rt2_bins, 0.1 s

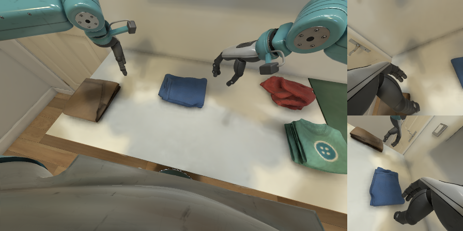R 519 -93 154, 0 0 -100, 66 75 1, 42, tips 15 19 124, 21 75 126, 4 75 125. L 516 289 139, -13 -8 -99, -83 -53 16, 70, tips 15 -5 124, 21 -89 125, 4 -89 125. Base. Head 12 62. Camera 179 13 452, 46 10 -88, 21 -98 0

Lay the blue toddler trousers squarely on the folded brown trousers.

0 128 114 129 127 128 117 144 128 128 128 128 128 128 128 128 128 129 125 127 126 131 140 70 128 128 128 128 128 128 128 128 128 128 128 128 128 128
